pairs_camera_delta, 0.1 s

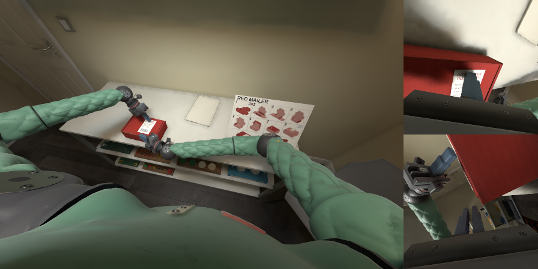R -354 13 795, -85 -38 35, -7 76 65, 8. L -348 -96 888, 40 62 67, 88 -5 -48, 0. Base. Head 12 54. Camera 760, 0 -58 -82

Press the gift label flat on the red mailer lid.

R: position x=-11 y=+12 z=-1 rotation rx=-3.2 ry=+9.4 rz=+8.4 grip=-5 | L: position x=+0 y=+1 z=+1 rotation rx=+0.1 ry=+0.0 rz=+0.0 grip=+1 | base forward=+0 left=+0 turn_left=+0.0 | head pan=+0.0 tilt=-0.1
